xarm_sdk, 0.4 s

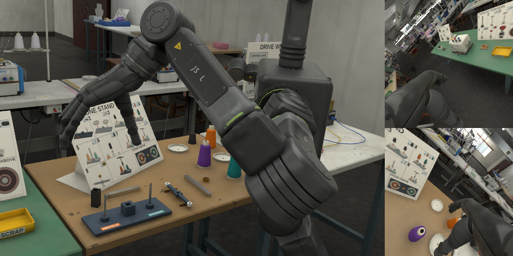R 226 -555 236, 0 0 -100, 76 -65 0, 96, tips 15 -12 123, 23 106 124, 6 106 125, -10 40 66, -21 39 60. L 330 432 454, 0 -1 -100, -96 -29 0, 96, tips 15 12 123, 21 -106 124, 4 -106 125, -13 -107 122, -28 -104 102. Base. Camera 93 1070 711, 12 -94 -32, -99 -15 7
right.set_servo_cartesian([225.6, -555.5, 236.4, 179.9, 0.0, 49.5])
right.set_gripper_position(850)
right.move_thumb(15.0, -12.3, 123.0)
right.move_index(23.2, 105.6, 124.3)
right.move_middle(6.1, 106.3, 125.3)
right.move_ring(-10.0, 40.1, 66.4)
right.move_little(-21.2, 39.0, 59.8)
left.set_servo_cartesian([329.9, 431.6, 453.8, 179.8, -0.3, -72.9])
left.set_gripper_position(850)
left.move_thumb(15.0, 12.0, 123.1)
left.move_index(21.1, -105.7, 124.2)
left.move_middle(4.0, -106.2, 125.3)
left.move_ring(-12.5, -106.9, 121.5)
left.move_little(-28.2, -104.4, 102.2)
base.move(0.0, 0.0, 0.0)

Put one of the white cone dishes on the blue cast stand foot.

right.set_servo_cartesian([188.7, -593.9, 148.8, 179.8, 0.1, 42.5])
right.move_thumb(14.9, -12.0, 123.1)
right.move_index(22.6, 105.6, 124.3)
right.move_middle(5.4, 106.3, 125.3)
right.move_ring(-10.1, 40.2, 66.4)
right.move_little(-20.9, 39.0, 59.8)
left.set_servo_cartesian([330.0, 431.5, 453.2, 179.8, -0.3, -72.9])
base.move(-0.1, -0.1, 0.0)
